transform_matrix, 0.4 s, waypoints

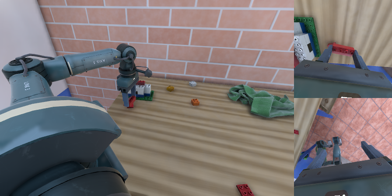R 330 -301 278, 0 0 -100, 0 -100 0, 110. L 334 546 73, 0 -1 -100, -83 -55 0, 62. Base. Head 54 34. Camera 81 71 446, 49 67 -57, 81 -59 0
right matrix: 1.000 -0.001 0.000 0.330 -0.001 -1.000 0.001 -0.301 0.000 -0.001 -1.000 0.278; gripper: 0.110
left matrix: 0.553 -0.833 0.001 0.334 -0.833 -0.553 -0.009 0.546 0.008 0.005 -1.000 0.073; gripper: 0.062
base: 0.000 0.000 0.000
head: 0.940 0.601

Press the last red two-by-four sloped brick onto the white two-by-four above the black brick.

left matrix: 0.865 -0.501 0.006 0.354 -0.501 -0.865 -0.005 0.575 0.007 0.002 -1.000 0.088; gripper: 0.052
